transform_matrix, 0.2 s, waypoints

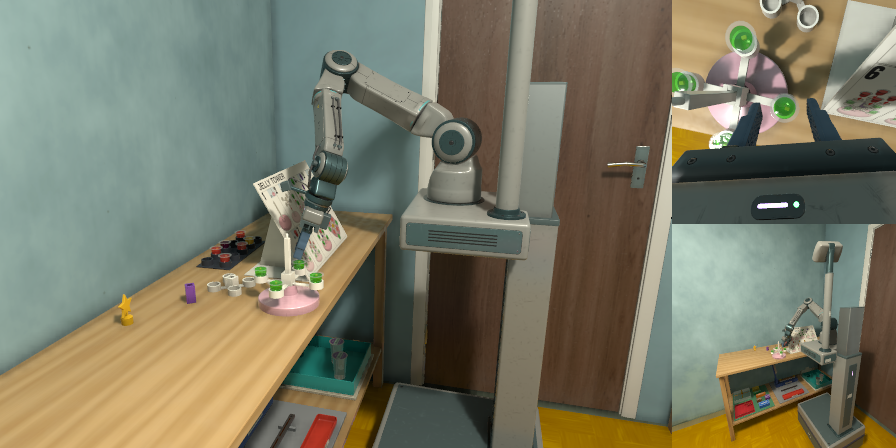R 416 267 113, 34 12 -93, 30 -95 -1, 52. Base. Camera -34 1408 525, 28 -92 -27, -96 -29 0
matrix: 0.890 0.303 0.340 0.416 0.280 -0.953 0.117 0.267 0.359 -0.010 -0.933 0.113; gripper: 0.052
base: 0.000 0.000 0.000

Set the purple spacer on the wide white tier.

matrix: 0.857 0.361 0.368 0.424 0.325 -0.932 0.159 0.271 0.401 -0.017 -0.916 0.166
